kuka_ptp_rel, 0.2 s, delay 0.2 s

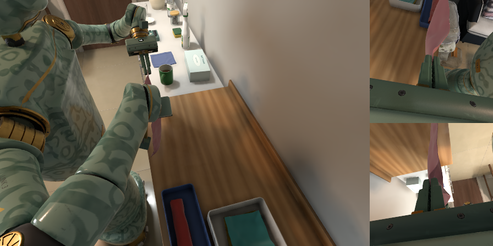R joints 131 59 -115 134 129 -54 172, 361 -111 302, 10 59 -80, -100 5 -8, 2. L joints 48 52 -28 133 127 -87 4, 358 110 300, 5 -79 -61, -100 -5 -2, 2. Torso joints 357. Base. Camera 371 -551 767, 12 63 -77, 98 -20 -1

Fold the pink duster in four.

R: PTP_REL {A1 0.07, A2 -0.08, A3 0.06, A4 0.15, A5 -0.13, A6 0.04, A7 0.28}
R: GRIP(0.0)
L: PTP_REL {A1 -0.17, A2 0.19, A3 0.20, A4 0.15, A5 0.09, A6 0.09, A7 -0.10}
L: GRIP(3.2)
